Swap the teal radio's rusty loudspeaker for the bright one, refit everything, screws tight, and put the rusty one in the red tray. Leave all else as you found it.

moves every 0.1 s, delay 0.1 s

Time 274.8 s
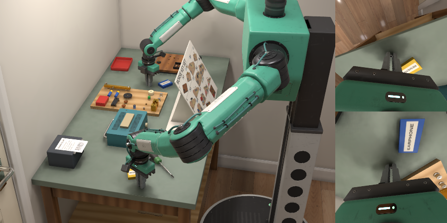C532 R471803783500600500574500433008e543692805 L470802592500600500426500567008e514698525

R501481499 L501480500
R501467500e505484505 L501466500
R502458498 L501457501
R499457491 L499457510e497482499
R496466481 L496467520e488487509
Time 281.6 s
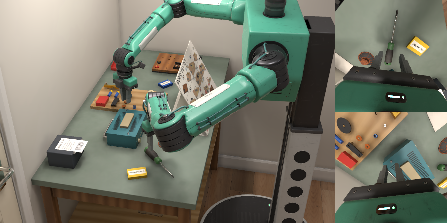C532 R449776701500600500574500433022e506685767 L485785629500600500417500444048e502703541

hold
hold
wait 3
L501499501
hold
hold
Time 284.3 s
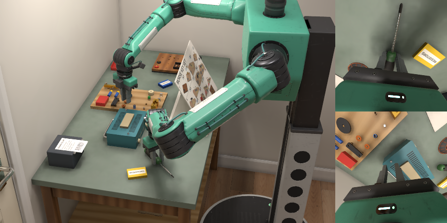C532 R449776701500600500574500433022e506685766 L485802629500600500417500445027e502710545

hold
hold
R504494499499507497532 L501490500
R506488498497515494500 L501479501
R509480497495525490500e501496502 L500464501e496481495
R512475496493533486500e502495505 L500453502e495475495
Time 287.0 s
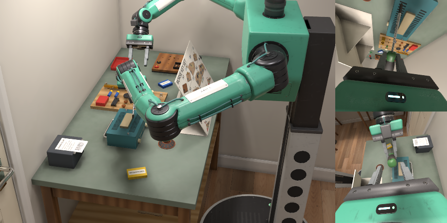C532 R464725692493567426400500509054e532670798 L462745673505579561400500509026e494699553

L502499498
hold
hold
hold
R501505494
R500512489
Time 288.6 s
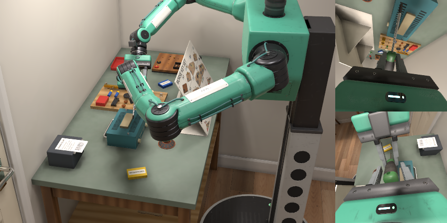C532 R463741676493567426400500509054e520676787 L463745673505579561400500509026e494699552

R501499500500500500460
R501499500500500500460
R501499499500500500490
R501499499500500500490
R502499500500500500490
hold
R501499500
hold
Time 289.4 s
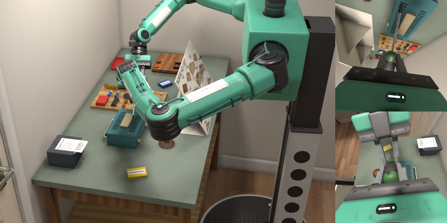C532 R462741676493567426400500509033e520676787 L462745673505579561400500509026e494699552

hold
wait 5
L501499500500500500524
hold
hold
R501498500 L501499499
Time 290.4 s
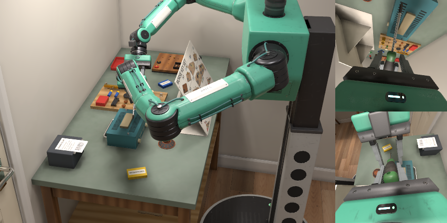C532 R462741676493567426400500509033e520676787 L462745673505579561400500509050e494699552

L501497497
L501492494
L500486490
L500480485
L500479484
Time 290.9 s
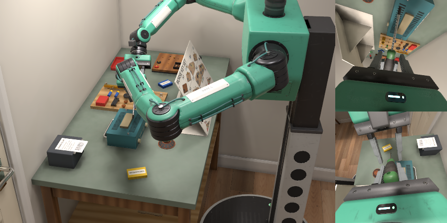C532 R462741676493567426400500509033e520676787 L462740669505579561400500509050e496696549

L500482487
L499491493499497497460
L497501497498492492460
L494509500496484485462
L491515500493475478500e493497512
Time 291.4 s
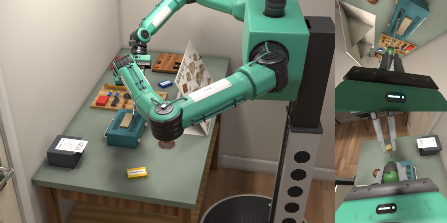C532 R462741676493567426400500509033e520676787 L460737665507580560401512496000e496695548

R501499499501497504500 L489518500492468473500
R501499498503490510500 L489519500491466472500
R501499496506481518500 L489520500491466471500
R500499495509471527500 L488519501491466471500
R499499494511464534500e491503489 L488519501491465471500e493502518
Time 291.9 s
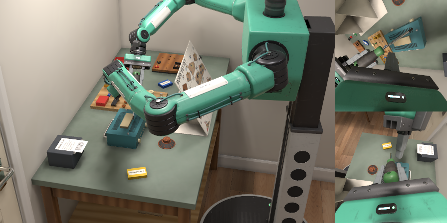C532 R462741675495571430405475481033e519677786 L453748666516583553440551439000e492695556

R498499494511461537500e490501489 L489519501491465471500e493503519
R498499493511459538500e491500489 L489518501491465470500e494506519
R497499493511460538500 L489518501491465470500e495509519
R497498493512459537500 L488518501491466471500e496509519
R498498494512458534500 L488518501491466472500e496510519
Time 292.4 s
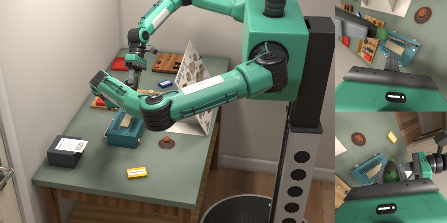C532 R460741671490580440477440423033e515676781 L447758666528579554520550416000e489698564

R499499493512456531500 L488519502491465471500e497511519
R499499493513454529500 L489519502491465471500e497512519
R498498493515452528500 L490518502491467472500e499511517
R498499493515453527500 L492516502492470475500e499511515
R498499493515452527500 L493517501494477481500e500512514
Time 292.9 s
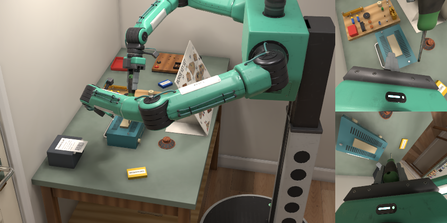C532 R458741668491588453570472434033e509675773 L440768668533572561582510444000e488703572

R498498493514452527500 L495520500497487489500e501514515
R498498493514452523500 L498521500499495496500e502514514
R499498493514450519500 L500521500e502514513
R499498492514448516500 L501517500e501511512
R499498492514447515500
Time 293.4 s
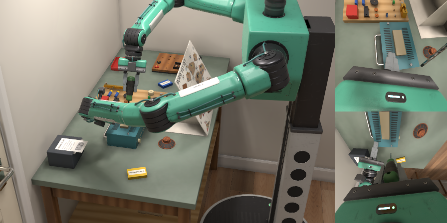C532 R457741664491594467597515518033e504672763 L438779668533571563589499454000e489710577

R498498492515447514500e489495475 L501501500
R498498492515447514500e490493475
R498498492513446512500e490495474
R499498492511446507500e491501476
R499498492511445503500e491501473
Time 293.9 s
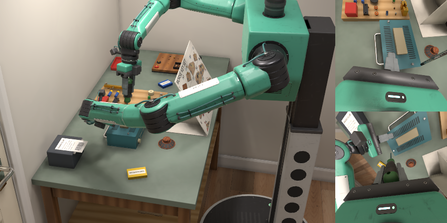C532 R455740659495599484532517593033e499669751 L438780668533571563589500454000e489710577

R499498492511444502500e491500470
R499499493510447502500e493501474
R499499495509453501500e494501476
R500502497506466501500
R500506498503481501500
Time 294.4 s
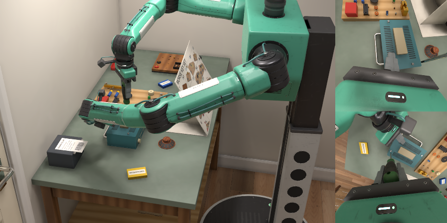C532 R454741656500600499448501585033e496669739 L438780668533571563589500454000e489710577

R500507499501493500500
hold
hold
R502498500500500501500
hold
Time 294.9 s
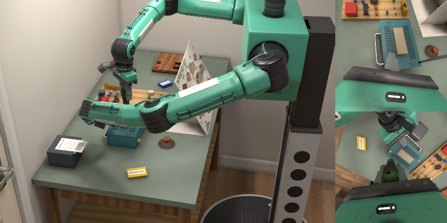C532 R454743655500600500442500582033e496670737 L438780668533571563589500454000e489710577

hold
hold
R501499501
L501498501
R501499501 L501498502
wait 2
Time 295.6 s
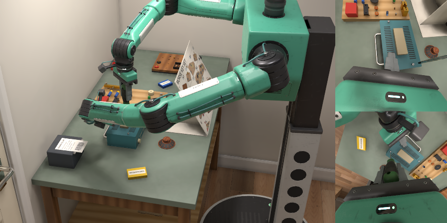C532 R454743656500600500442500582033e496670737 L438780668533571563589500454000e489710578

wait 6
R502504500500499500500 L502506501
R503510500500498500500 L502513503
R502514500500498500500 L502515503
R502515501 L501513501
R502514501500499500500 L502507500
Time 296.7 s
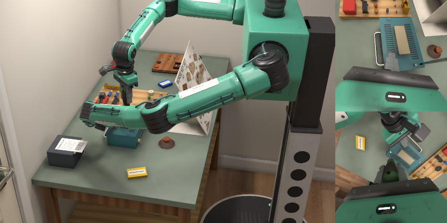C532 R454748655500600500440500580033e496674737 L438784669533571563589500454000e490713580

R501512501500503500500 L502506500
R500510500500524500500e499503495
R501507499500546500500e499501495
R501506500500557500500e499502496
R501506500500560500500e499503496
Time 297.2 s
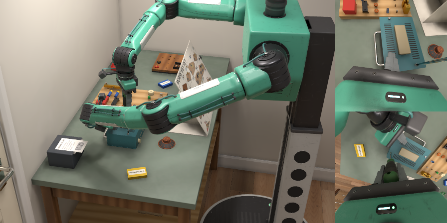C532 R455752655500600500481500598033e495674736 L438784669533570563589500454000e490713581

R500506500500559500500e500502498
R500506500500559500500e500501498
R500506500500559500500e500501498
R500506500500559501500e500501498
R500506501500559501500e499500496
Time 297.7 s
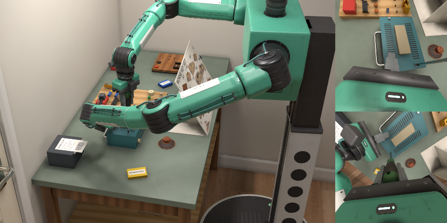C532 R455752654500600500578500563033e495673735 L438784669533570563589500454000e490713581

R499506501500560500500e500498497
R499506501500560500500e499499495
R500506501500559501500e499500496
R500506501500559501500e499500496
R499506502500559500500e499501496
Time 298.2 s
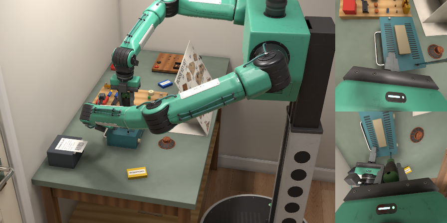C532 R454752654500600500591500459033e495670734 L438784669533570563589500454000e490713581

R499506502500559500500e499500496
R500506502500560500500e500498498
R500506503500559500500e500498498
R501506503500560500500e500498498
R501506503500560500500e500498498
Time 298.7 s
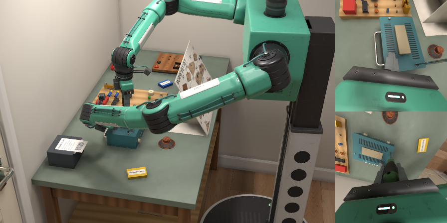C532 R454752655500600500507500400033e495667733 L438784669533570563589500454000e490713581

R501506502501559500500e500499497
R501506502500559500500e499497494
R502506503500559500500e500496497
R502506502500559500500e500496496
R502506502500556500500e500496496
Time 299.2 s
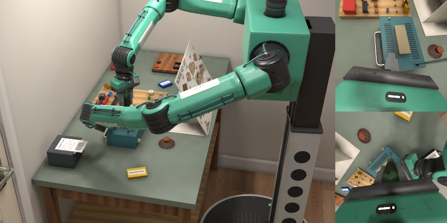C532 R454752655500600500415500448033e496663732 L438784669533570563589500454000e490713581

R502506502500535500500
R502506501500513500500
R501506501
hold
R501505501
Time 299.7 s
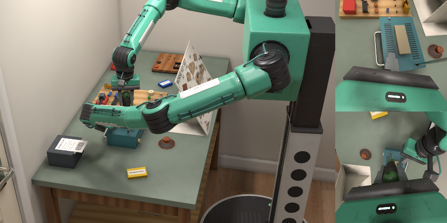C532 R454752655500600500401500488033e496662731 L438784669533570563589500454000e490713581

R501500501500497500500 L502508501
R501495501500491500500 L502509501
R500494501500472499500
R499496501500452499500e499507501
R499499500500442500500e499507500
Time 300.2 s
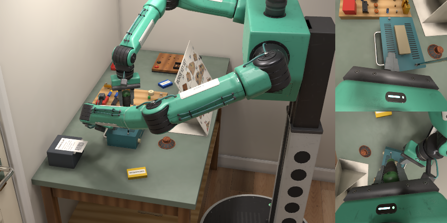C532 R454750655500600500409500459033e496663732 L438784669533570563589500454000e490713581

R500499499500442500500
R500500499500442500500
R500500500500441500500e499509501
R500499500500441500500
R501499500501441500500e499507499
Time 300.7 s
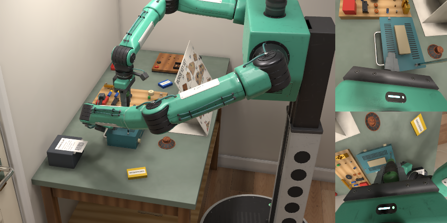C532 R454750655500600500494500400033e496667734 L438784669533570563589500454000e490713581

R501500500501441500500
R501499499500441499500e499506498
R502500500500441499500
R502500501500441500500e500506502
R502500501500440500500
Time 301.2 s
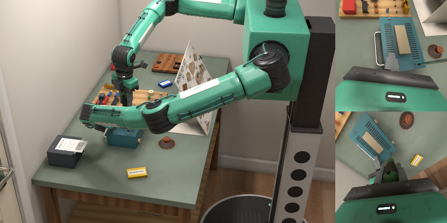C532 R454750654500600500586500449033e495670734 L438784669533570563589500454000e490713581

R501499501500441500500e500505501
R501500501500441500500
R501500502500440500500e500503501
R501500502500441500500
R501499502500441500500
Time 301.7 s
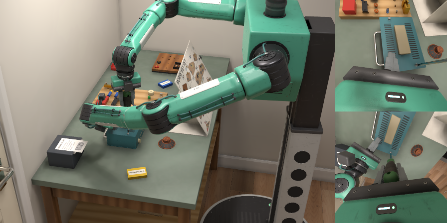C532 R455750654500600500584500554033e495672735 L438784669533570563589500454000e490713581

R501500502500441500500e500504501
R500500503500442500500
R500499503500441500500
R500500502500445500500e500505501
R500504501500464500500
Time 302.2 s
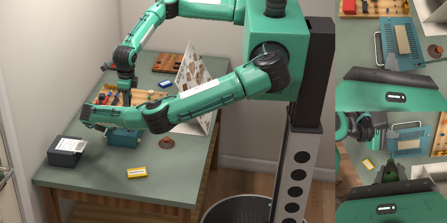C532 R455750655500600500492500600033e496675737 L438784669533570563589500454000e490713581

R500507501500491500500
R500506500500522500500
R501504500500547500500e499499495
R501504499500559500500e499499495
R500504499500561500500e499501495
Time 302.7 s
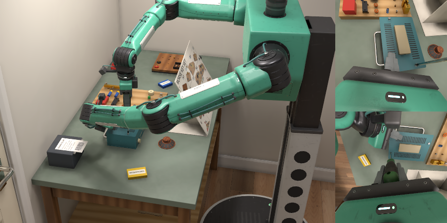C532 R455752655500600500516500599033e495675736 L438784669533570563589500454000e490714581

R500504500499560500500e499499496
R500504500499561500500
R500504500499561500500
R499503500500562500500e499499495
R499503500500561500500
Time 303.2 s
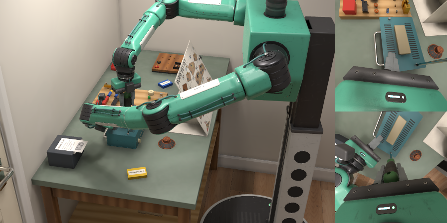C532 R455752654500600500596500529033e495673735 L438784669533570563589500454000e490714581

R499503501500560500500
R499503501500560500500e500500498
R499503502499562500500e500496498
R499503502500561500500
R500503502500561500500e500497498
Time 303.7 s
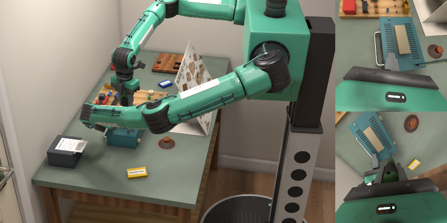C532 R454752654500600500569500427033e495671734 L438784669533570563589500454000e490714581

R500503502500561500500
R500503502500560500500e500498498
R500503502500561500500
R500503502500561500500e500495496
R501503502500561500500
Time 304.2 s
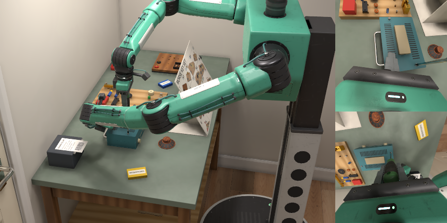C532 R454752655500600500465500406033e495668733 L438784669533570563589500454000e490713581

R501503502500560500500e500496497
R502503503500562500500e500495497
R502503502499557500500
R502503502500536500500
R501503501
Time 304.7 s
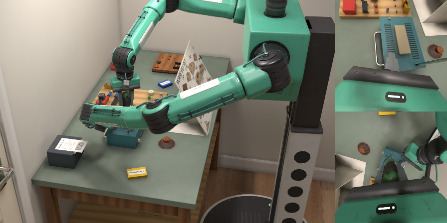C532 R454752655500600500401500483033e496665732 L438784669533570563589500454000e490713581

hold
hold
R501499501500498500500
R501495501500491499500e501496500
R500494501500472499500
